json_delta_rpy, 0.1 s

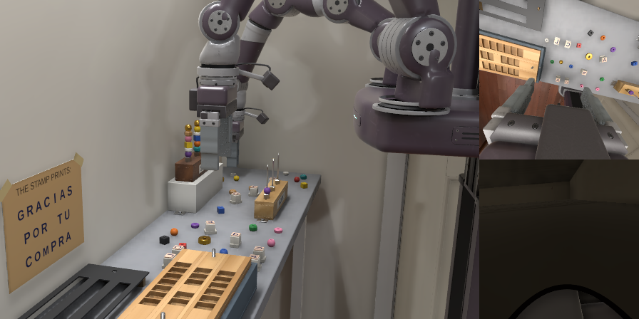R 477 -343 43, -1 1 -100, 4 -100 -1, 26. L 386 282 206, 0 0 -100, 0 -100 0, 94. Base. Camera 183 1201 424, 17 -96 -23, -98 -18 2

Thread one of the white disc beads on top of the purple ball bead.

{"right": {"position": {"x": -0.5, "y": -0.1, "z": -7.9}}}
